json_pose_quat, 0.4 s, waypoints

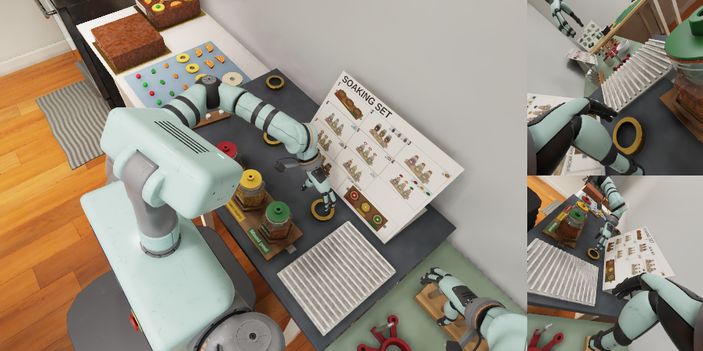R 442 -371 1053, 0 0 -100, 51 86 0, 67, tips 13 0 104, 20 79 106, 6 79 106. L 473 -5 909, -1 1 -100, -19 98 1, 78, tips 13 6 105, 20 -84 106, 5 -84 106. Base. Camera 65 -275 1745, 33 42 -84, 81 -59 2
{"right": {"position": [0.442, -0.371, 1.053], "rotation": [0.001, 0.267, 0.964, -0.002], "gripper": 0.067, "thumb": [0.013, 0.000, 0.104], "index": [0.020, 0.079, 0.106], "middle": [0.006, 0.079, 0.106]}, "left": {"position": [0.473, -0.005, 0.909], "rotation": [0.006, 0.095, -0.995, -0.004], "gripper": 0.078, "thumb": [0.013, 0.006, 0.105], "index": [0.020, -0.084, 0.106], "middle": [0.005, -0.084, 0.106]}, "base": [0.000, 0.000, 0.000]}

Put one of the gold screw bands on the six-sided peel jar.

{"right": {"middle": [0.006, 0.080, 0.105]}, "left": {"position": [0.488, -0.032, 0.879], "rotation": [0.000, 0.096, -0.995, 0.000], "index": [0.020, -0.085, 0.106], "middle": [0.005, -0.085, 0.106]}}
